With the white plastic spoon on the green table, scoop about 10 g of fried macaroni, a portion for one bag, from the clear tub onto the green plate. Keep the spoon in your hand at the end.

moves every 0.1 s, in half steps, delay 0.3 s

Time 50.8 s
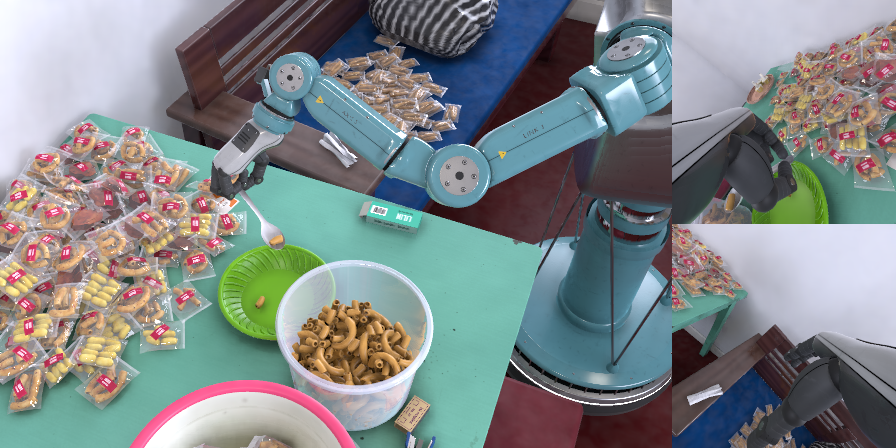C549 R525700576500600500408500539096t515488623i521606624m504606625e592669623 L462731470498600498577503564000t515464606i519445608m507457570e546709456

L499530497523500514500
L502502494530500517500
L505482491533500520500
L505476491533500520500
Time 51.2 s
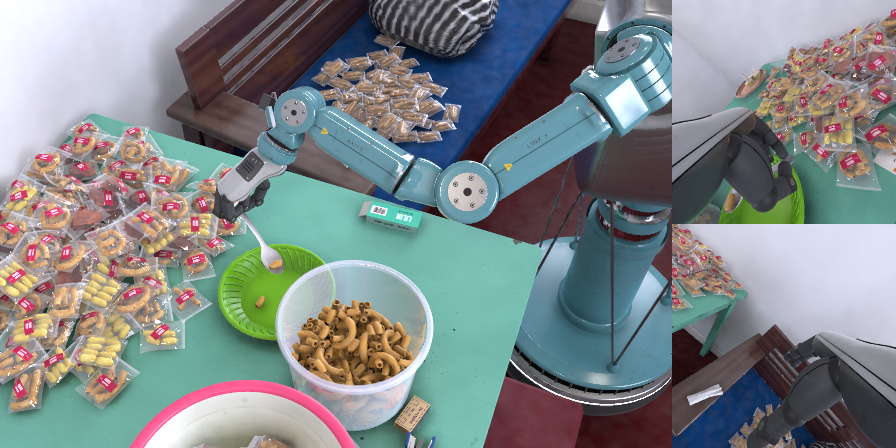C549 R525700576500600500408500539096t515488623i521606624m504606625e592669623 L461747471491599507577502564000t515464606i519445608m507457570e550715453

L506474487532500519500
L509476486532500519500
L510478484533500520500
L511478480533500520500
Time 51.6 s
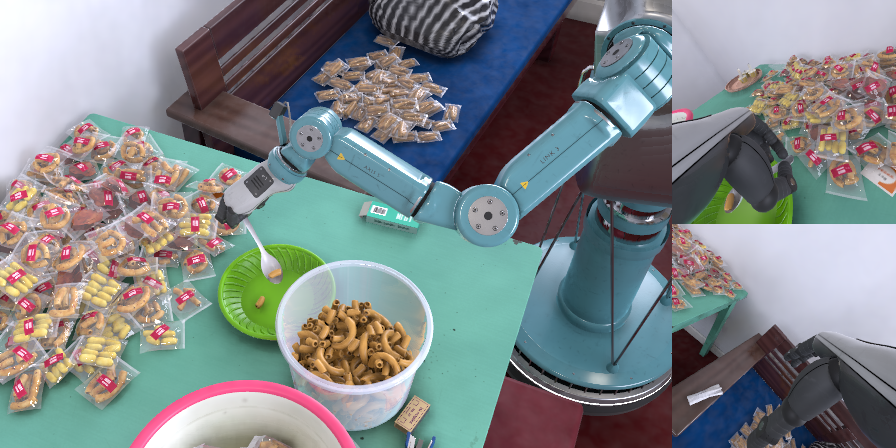C549 R525700576500600500408500539096t515488623i521606624m504606625e592669623 L461745470478593529577498564000t515464606i519445608m507457570e557719445

L511480479532502519500
L514482477532500517500
L514486477534500518500e545516473
L514488477532500519500e543516479
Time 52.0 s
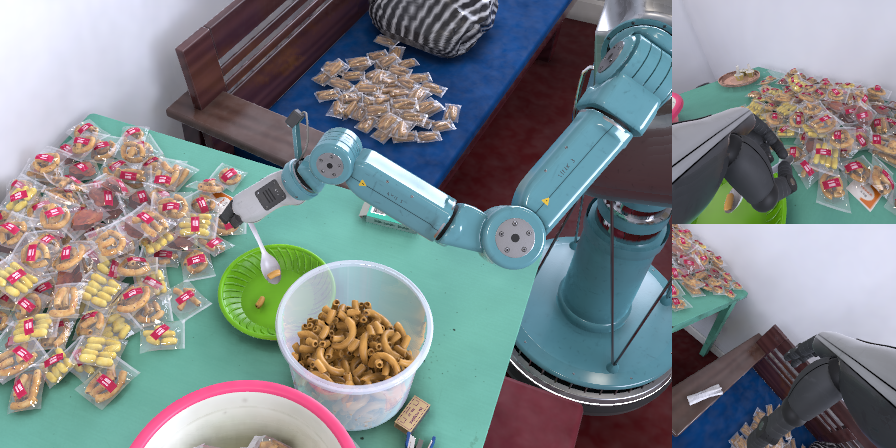C549 R525700576500600500408500539096t515488623i521606624m504606625e592669623 L463739468466580550577494563000t515464606i519445608m507457570e565721436

L510494484519500513500
L504498495
hold
hold
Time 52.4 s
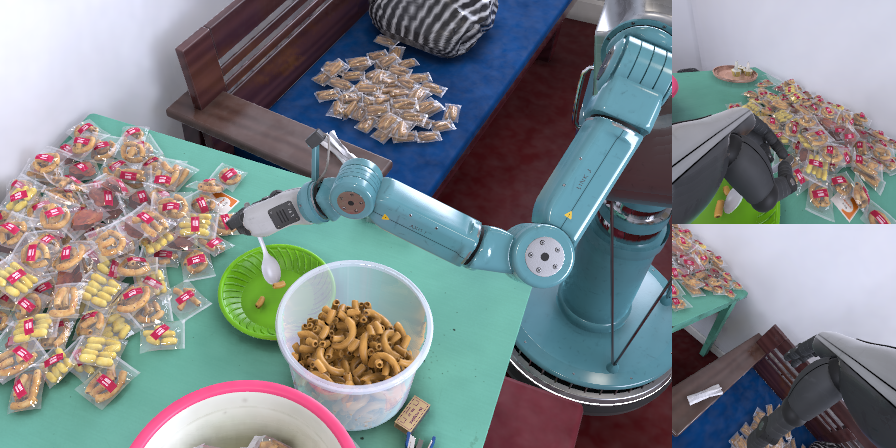C549 R525700576500600500408500539096t515488623i521606624m504606625e592669623 L465735464458563565579490561000t515464606i519445608m507457570e575725431

hold
hold
hold
hold
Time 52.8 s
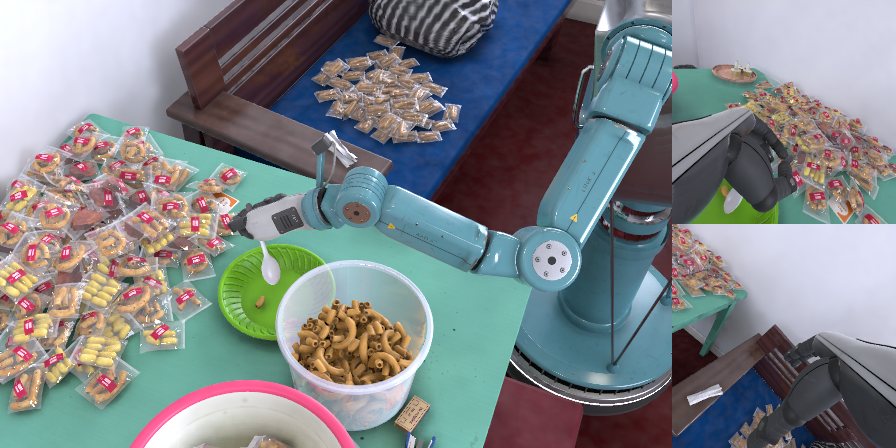C549 R525700576500600500408500539096t515488623i521606624m504606625e592669623 L466735463455558568579490561000t515464606i519445608m507457570e576725430

hold
L501454490501492498500
L503408480499486497500
L506384477499484497500
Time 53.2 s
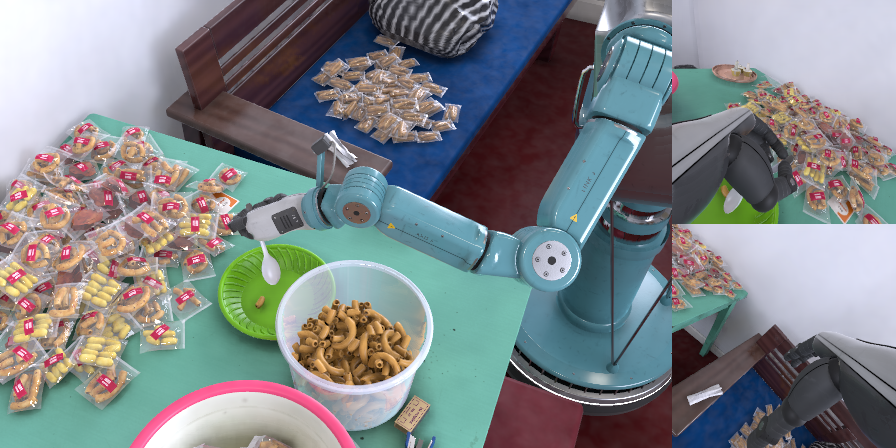C549 R525700576500600500408500539096t515488623i521606624m504606625e592669623 L466735463455558568579490561000t515464606i519445608m507457570e576725430

L506386475499482497500
L506390468499480497500
L512398458499480497500
L522422436497476497500
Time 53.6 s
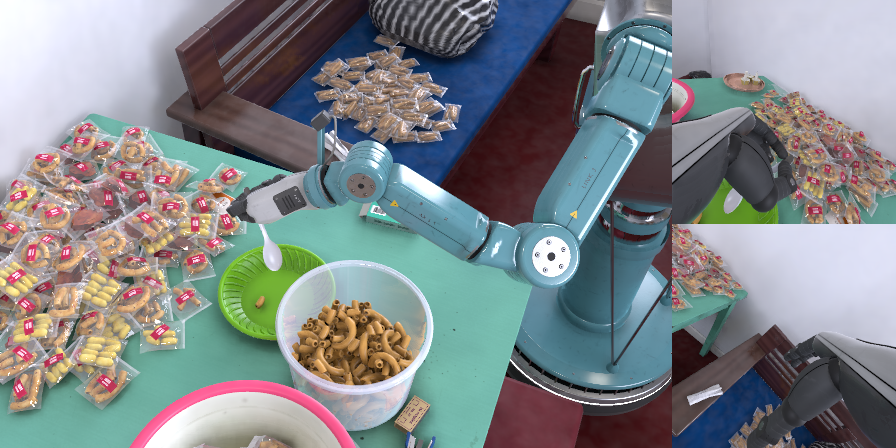C549 R525700576500600500408500539096t515488623i521606624m504606625e592669623 L466719460451559564574489567000t515464606i519445608m507457570e573720428

L531450413497472495500
L537482403497472495500
L538506399499474496500
L533534401497476495500
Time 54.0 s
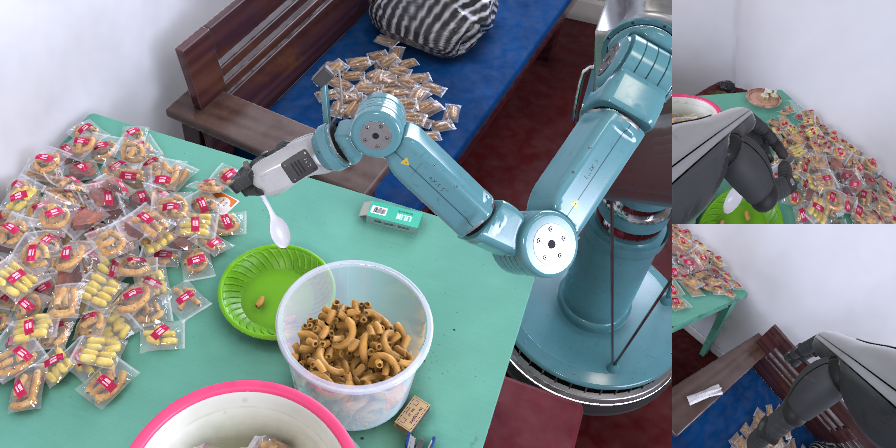C549 R525700576500600500408500539096t515488623i521606624m504606625e592669623 L468700452444560557564488576000t515464606i519445608m507457570e569710425

L526556412497476497500
L511580436499482497500
L498596461499488497500e530546512
L498594476e530542512
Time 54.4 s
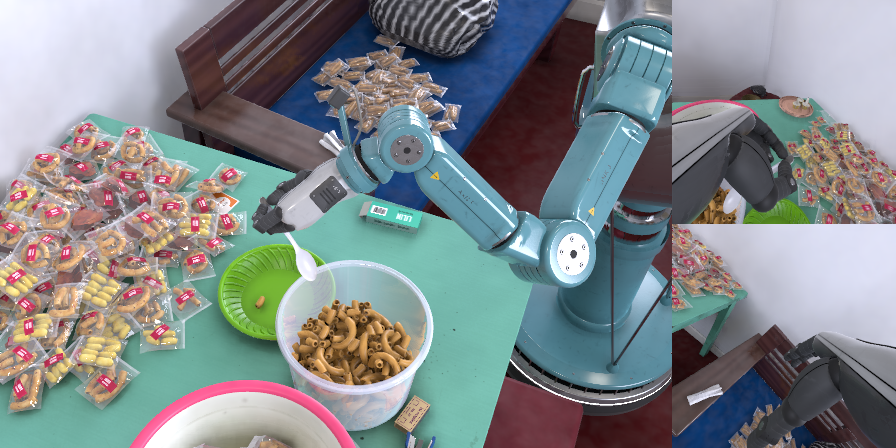C549 R525700576500600500408500539096t515488623i521606624m504606625e592669623 L476699429435563543546488588000t515464606i519445608m507457570e575712422

L508578482500496500500e532540513
L521558482
L529544482499498502500
L531536483
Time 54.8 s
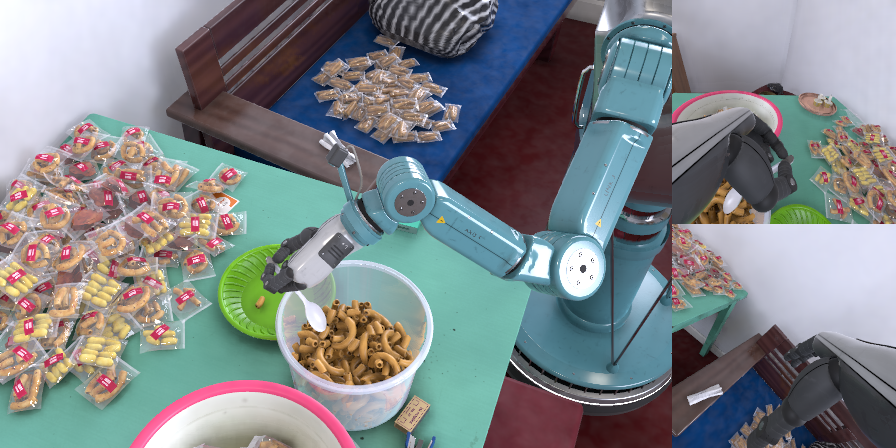C549 R525700576500600500408500539096t515488623i521606624m504606625e592669623 L477716419432564536537488592000t515464606i519445608m507457570e582722424

L529534484497500497500
L523532489495500490500
L517532493492500485500
L513530494490500480500
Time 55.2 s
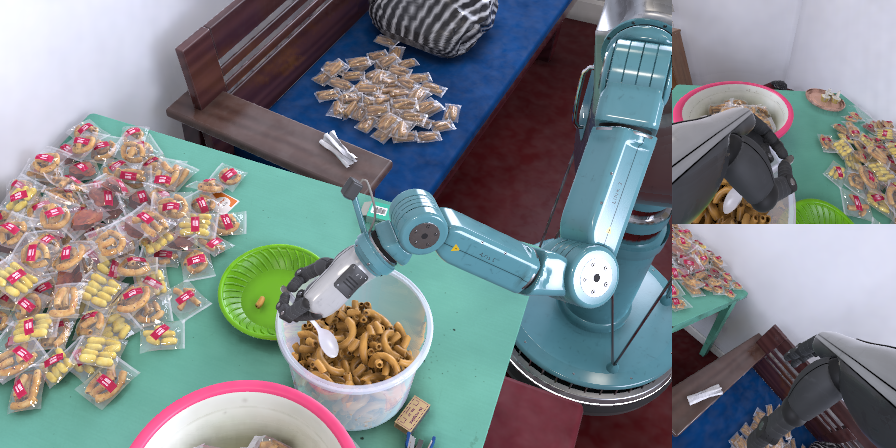C549 R525700576500600500408500539096t515488623i521606624m504606625e592669623 L483727415431563535536488592000t515464606i519445608m507457570e589729426

L511528493489500477500
L508526496486500472500
L505526497485500470500
L505524497485500470500
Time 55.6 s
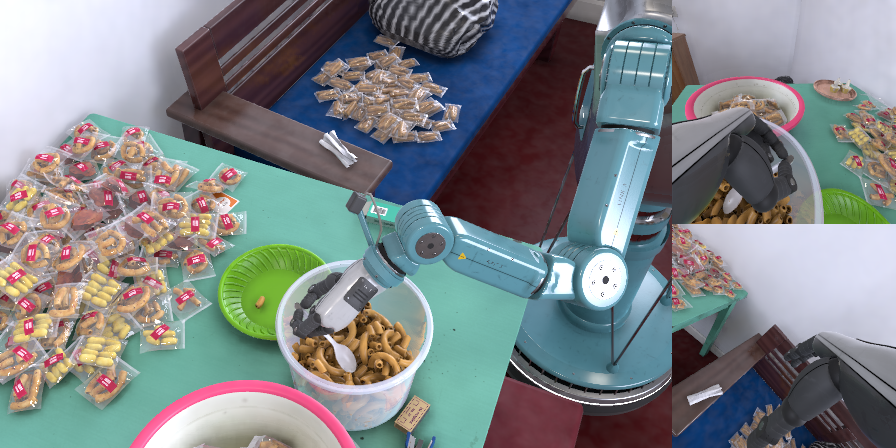C549 R525700576500600500408500539096t515488623i521606624m504606625e592669623 L487734413438572532535489593000t515464606i519445608m507457570e592729425

L505522497483500469500e475460481
L505518497484500467500
L505516497484500467500
L504510499485500470500
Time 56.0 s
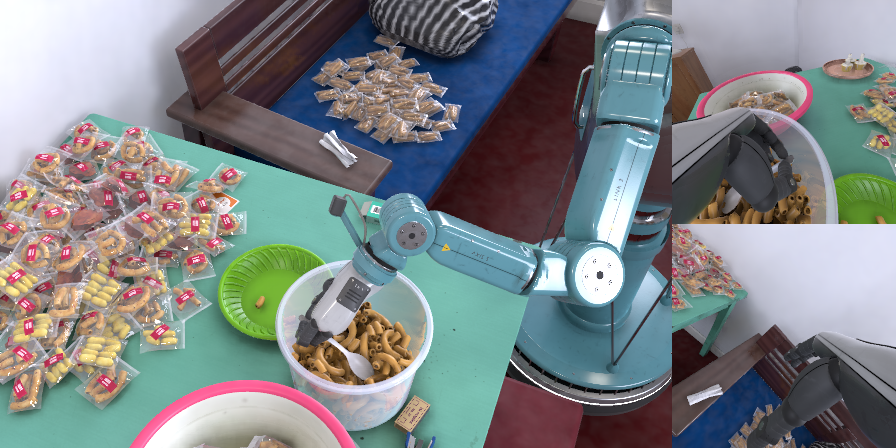C549 R525700576500600500408500539096t515488623i521606624m504606625e592669623 L489740412454586524533492594000t515464606i519445608m507457570e588724422

L505506497484500471500
L503502497486500472500
L503496497487500475500
L504488499489500477500
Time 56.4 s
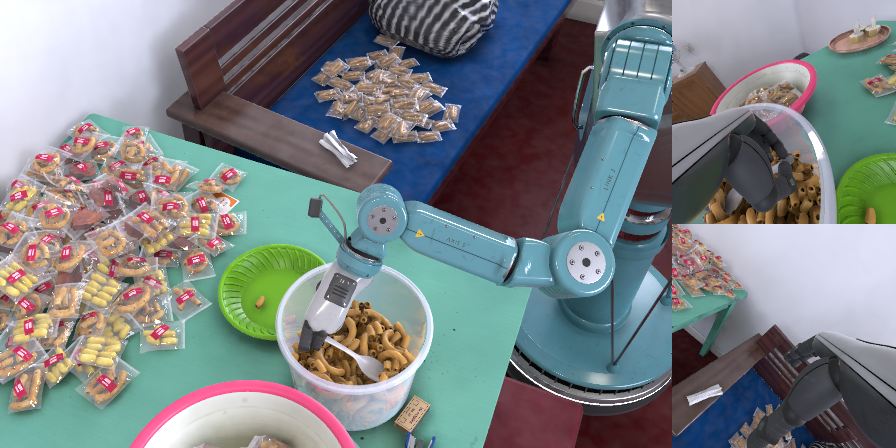C549 R525700576500600500408500539096t515488623i521606624m504606625e592669623 L491743411473595514532495595000t515464606i519445608m507457570e581715420

L504480501491502482500
L496468505495500490500
L488456511499500497500
L474448514503500505500
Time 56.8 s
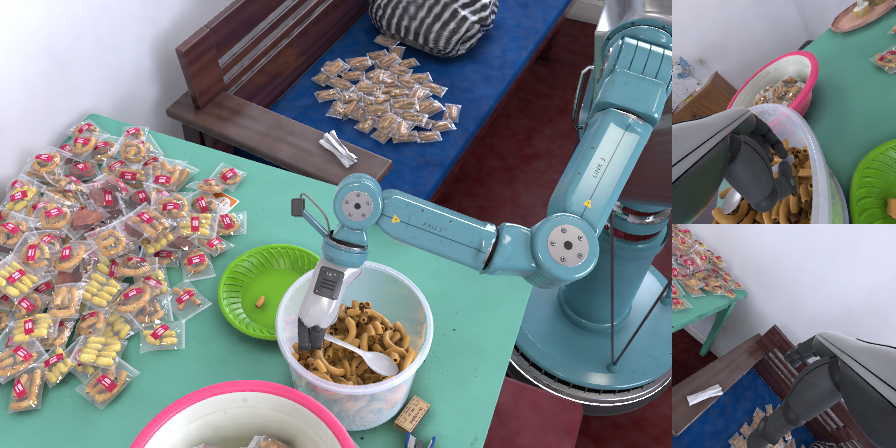C549 R525700576500600500408500539096t515488623i521606624m504606625e592669623 L492743410494600503531499595000t515464606i519445608m507457570e575708420

L466448514504500508500
L461460514502500501500
L460474518497500491500
L459482520492500485500
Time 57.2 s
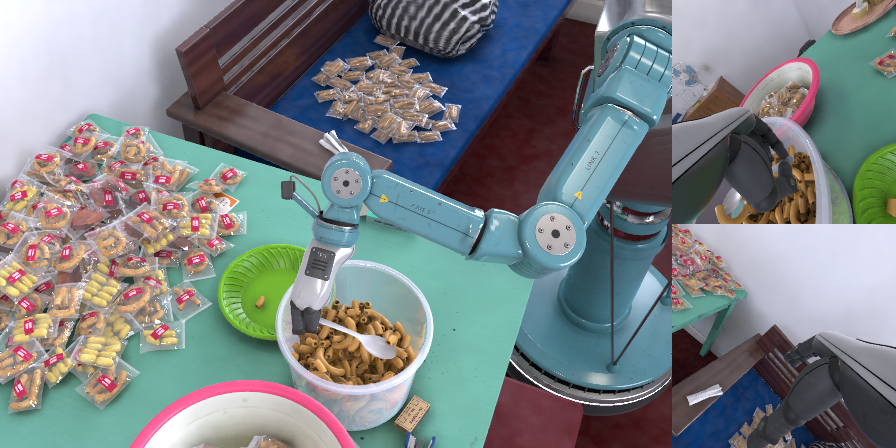C549 R525700576500600500408500539096t515488623i521606624m504606625e592669623 L491736411497600501531500595000t515464606i519445608m507457570e569705422

L464484519491502484500
L478488514493502489500
L492494506
L498498499497500501500
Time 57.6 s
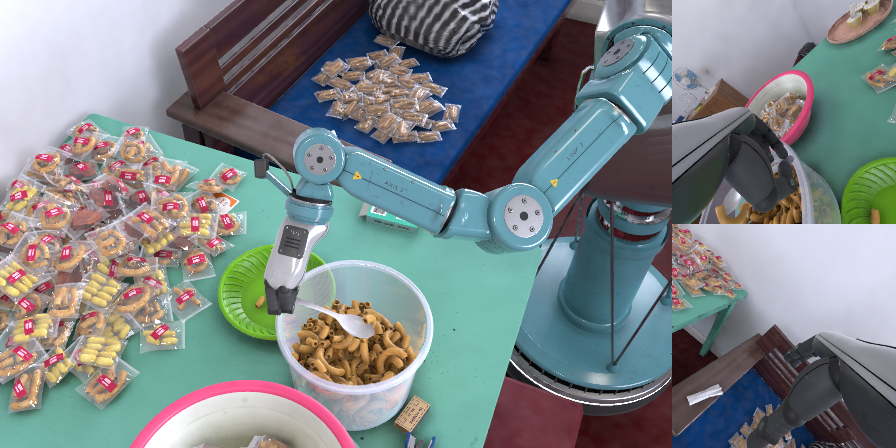C549 R525700576500600500408500539096t515488623i521606624m504606625e592669623 L482728415502600500531499595000t515464606i519445608m507457570e558702431

L500500500
hold
hold
hold
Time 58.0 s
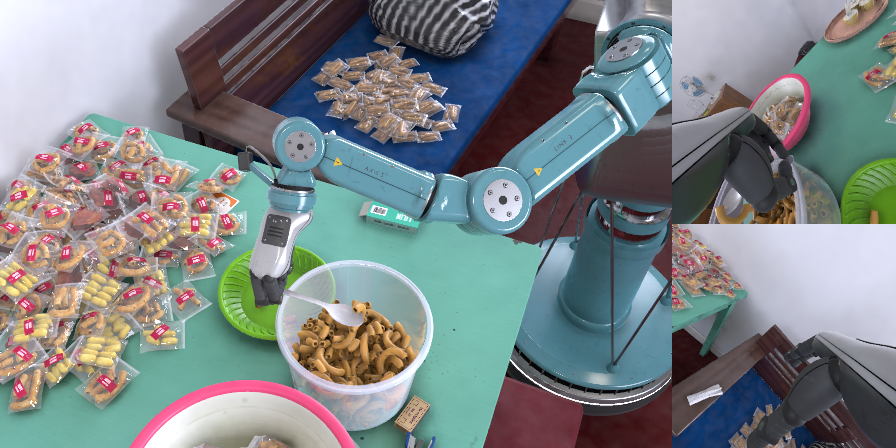C549 R525700576500600500408500539096t515488623i521606624m504606625e592669623 L479726417507600497531501595000t515464606i519445608m507457570e554701436

hold
L489492520499504497500
L479484537497508495500
L473478548496510492500
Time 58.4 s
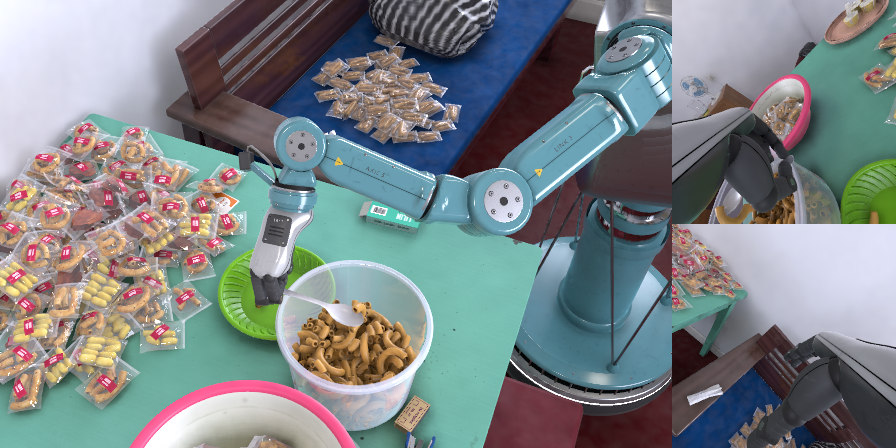C549 R525700576500600500408500539096t515488623i521606624m504606625e592669623 L479726417506600497532501595000t515464606i519445608m507457570e554701436

L475478550496510492500
L473480554497512495500
L471484560497514497500
L468488569499518497500
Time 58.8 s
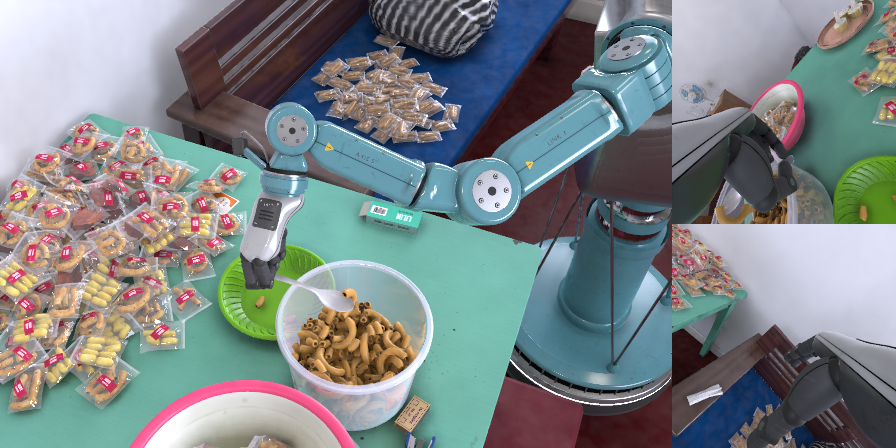C549 R525700576500600500408500539096t515488623i521606624m504606625e592669623 L476724423509599495536502593000t515464606i519445608m507457570e550699441

L466492577499520497500
L466496583500522500500
L465500585501524503500
L466504583501524503500
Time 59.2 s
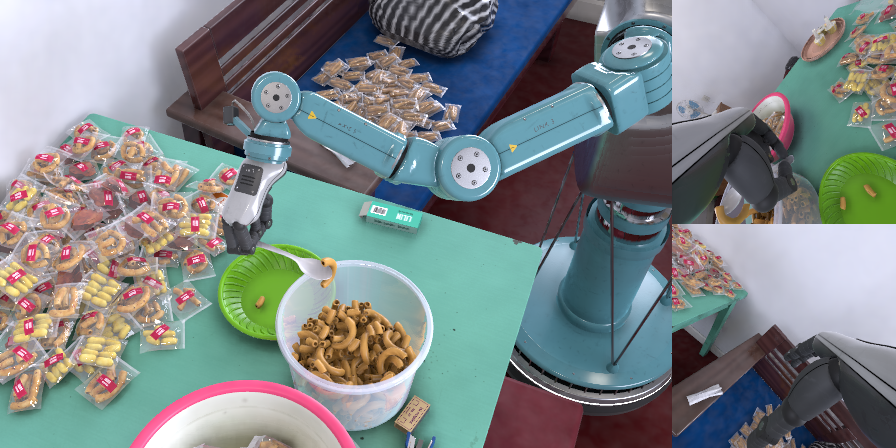C549 R525700576500600500408500539096t515488623i521606624m504606625e592669623 L470720435512599492545502589000t515464606i519445608m507457570e544697450

L466510581502522501500
L471526573502520501500
L477544562501518503500
L486560542503514503500
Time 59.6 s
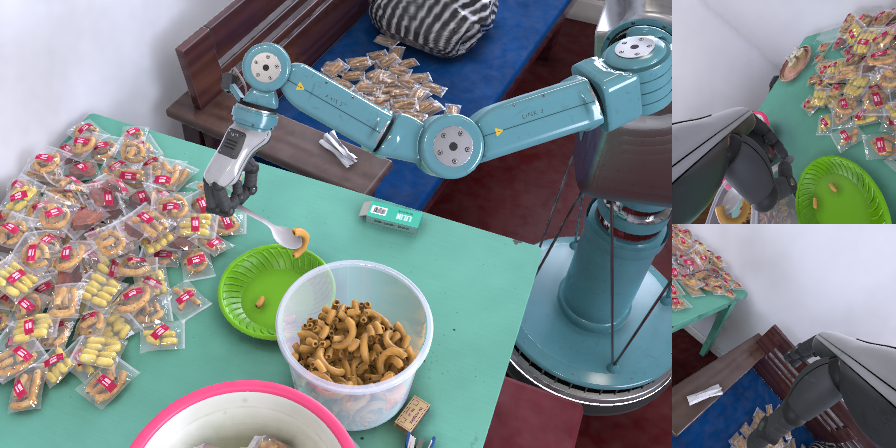C549 R525700576500600500408500539096t515488623i521606624m504606625e592669623 L463720453510599490560502580000t515464606i519445608m507457570e540696461

L494570525503510503500e509534497
L498574512503506503500e512536489
L500574506503506503500
L500576506
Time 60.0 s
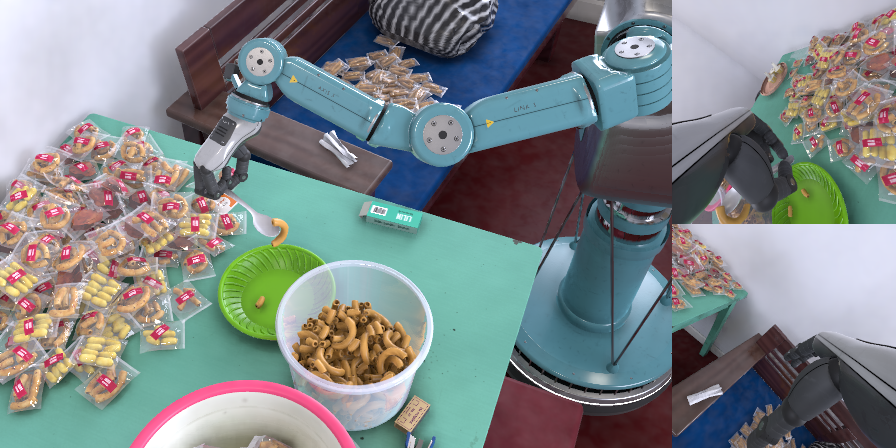C549 R525700576500600500408500539096t515488623i521606624m504606625e592669623 L458728466508599490569501572000t515464606i519445608m507457570e539699468

L500574506503504503500
L502564507508504507500
L501546504517504512500
L499518502524502517500
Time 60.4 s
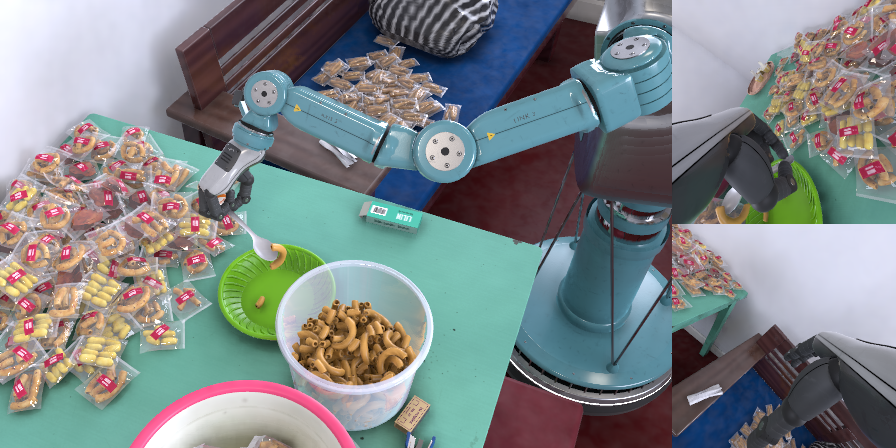C549 R525700576500600500408500539096t515488623i521606624m504606625e592669623 L457742468506599492572501569000t515464606i519445608m507457570e542706466

L502492501529502520500
L503474497533500522500
L504468493533500522500
L505466491533500522500
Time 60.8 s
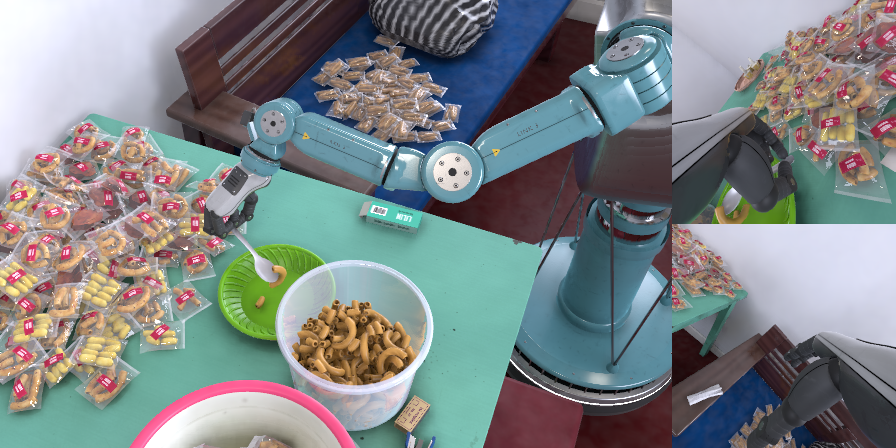C549 R525700576500600500408500539096t515488623i521606624m504606625e592669623 L457754470498600502574500567000t515464606i519445608m507457570e546713462

L508468488533500522500e535512446
L509470486533500522500e537510447
L510472484533500522500
L512474483533500522500
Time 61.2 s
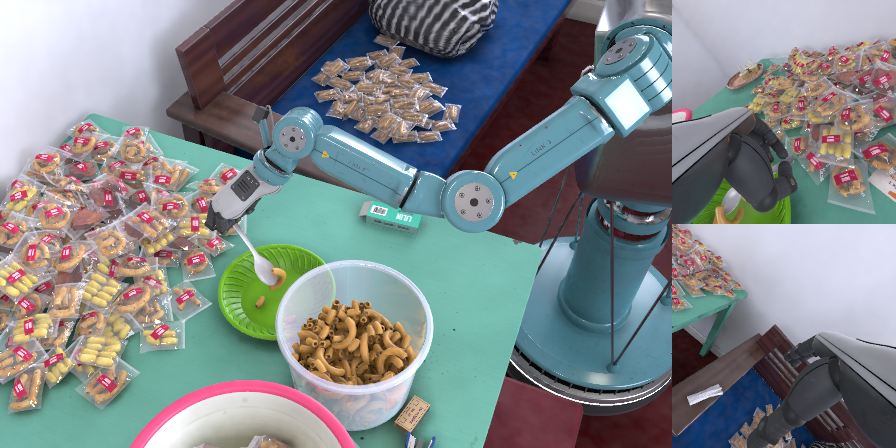C549 R525700576500600500408500539096t515488623i521606624m504606625e592669623 L457748470484596522574497567000t515464606i519445608m507457570e552718451

L513476481533500522500
L514478477533500522500
L517480476533500522500
L518482477532500524500
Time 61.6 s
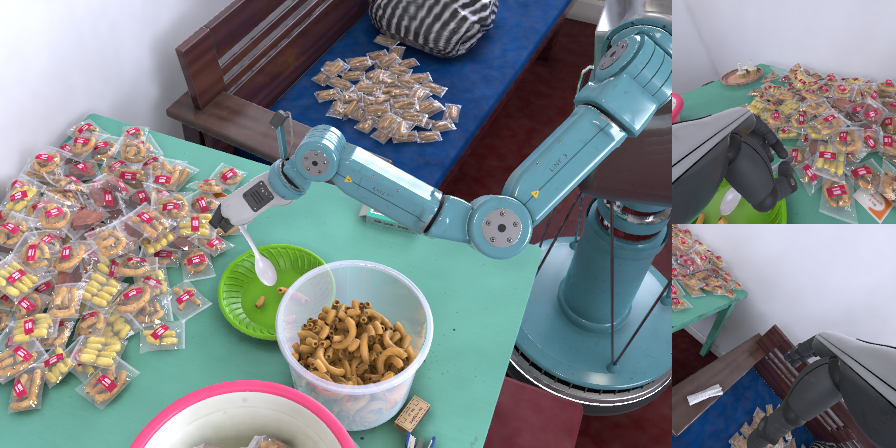C549 R525700576500600500408500539096t515488623i521606624m504606625e592669623 L459741467468583546575493566000t515464606i519445608m507457570e561720440

L517486476529500520500
L510492482519500513500
hold
hold
